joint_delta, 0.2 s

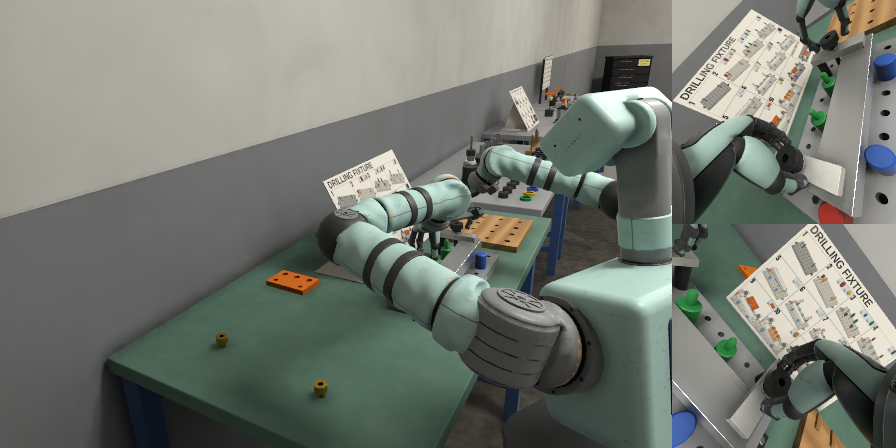R joints 87 58 -53 73 109 -80 19, 672 -213 120, -1 -1 -100, 81 59 -2, 42, tips 13 12 104, 20 67 105, 6 67 105. L joints 107 41 -74 101 94 -99 111, 551 -6 119, -1 -1 -100, -100 8 1, 42, tips 13 -12 105, 20 -66 106, 5 -67 105. Torso joints 174. Base. Camera -258 661 589, 83 -45 -34, -49 -87 -4

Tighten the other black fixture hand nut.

R509426565322683358165501t500500500i500500500m500500500 L602428392422645365828499t500500500i500500500m500499500 B500500500
